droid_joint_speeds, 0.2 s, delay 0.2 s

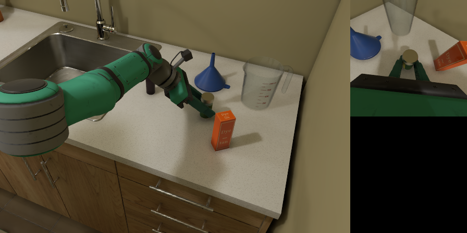R joints -11 94 -109 85 -132 59 -94, 657 586 36, 61 35 -71, 50 -86 0, 35. Camera 808 -104 678, -26 67 -70, 93 38 2

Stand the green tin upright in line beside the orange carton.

[0.47, 0.12, -0.02, 0.68, -0.14, 0.08, 0.22, 1.00]
